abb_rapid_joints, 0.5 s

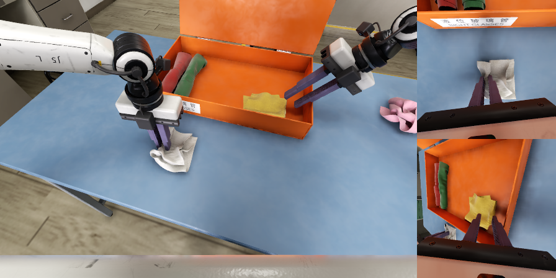R joints 74 56 -73 81 -73 70 36, 557 -245 70, 16 54 -83, -24 -79 -56, 32. L joints 100 31 -112 104 -85 71 61, 436 123 16, 0 0 -100, -17 -99 0, 12. Torso joints 302. Base. Head 0 55. Camera 141 0 460, 57 0 -82, 0 -100 0
T_ROB_R: MoveAbsJ [73.8,55.9,-73.3,81.3,-72.6,70.2,36.3], vmax, fine, tool0;
T_ROB_R: g_MoveTo 32.4;
T_ROB_L: MoveAbsJ [100.3,31.1,-112.4,104.1,-85.5,71.2,61.0], vmax, fine, tool0;
T_ROB_L: g_MoveTo 11.6;
Set_torso [301.9];
Set_base [0.0,0.0,0.0];
Set_head [0.0,55.0];

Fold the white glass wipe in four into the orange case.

T_ROB_R: MoveAbsJ [81.3,57.8,-74.0,80.7,-71.9,78.6,37.9], vmax, fine, tool0;
T_ROB_L: MoveAbsJ [99.7,30.9,-112.7,103.8,-85.8,70.8,60.8], vmax, fine, tool0;
T_ROB_L: g_MoveTo 5.6;
Set_base [0.0,-0.1,0.0];
